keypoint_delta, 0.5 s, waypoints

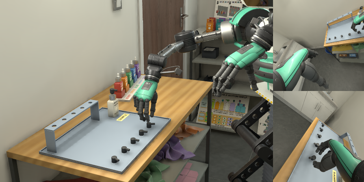R 30 584 1302, 1 100 0, -52 1 -85, 30, tips 15 25 124, 23 70 125, 6 69 125, -10 40 66, -22 39 60. L 272 362 980, 0 100 0, 99 0 16, 96, tips 15 12 123, 21 -106 124, 4 -106 125, -13 -107 122, -28 -104 102. Base. Camera 636, -1 34 94, 100 3 0

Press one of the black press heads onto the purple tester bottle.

R500514499503500502497500494t499499500i499501500m500500500r501500500l501499500 L500500500 B500500500
